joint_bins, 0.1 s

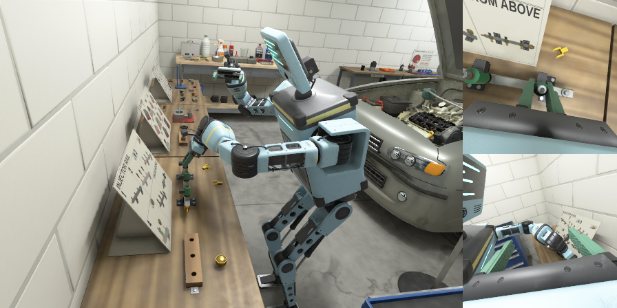R joints 63 61 7 125 -52 62 -17, 382 -231 436, 28 96 -9, 96 -28 -1, 110. L joints 106 5 -86 84 -127 86 78, 578 -49 97, 49 -2 -87, -2 -100 0, 23. Torso joints 430. Base. Camera 631 1082 729, -20 -87 -45, -98 18 8

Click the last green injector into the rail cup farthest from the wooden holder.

128 128 128 128 128 128 128 255 128 128 128 128 128 128 128 0 128 128 128 128
